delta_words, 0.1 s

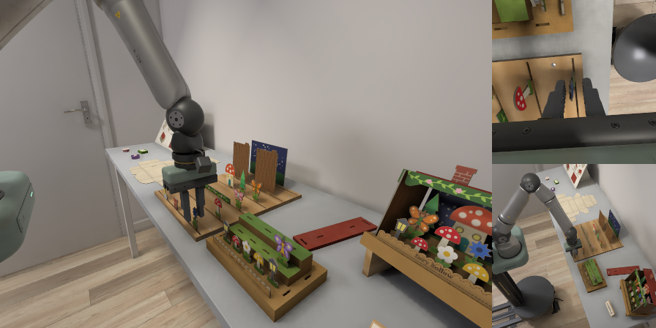R -125 273 475, 0 100 0, -80 0 -60, 22. Base. Camera 315, 0 30 95, 100 1 0

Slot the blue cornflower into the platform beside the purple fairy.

R right 0 tipaway 0 close 21 B500500500
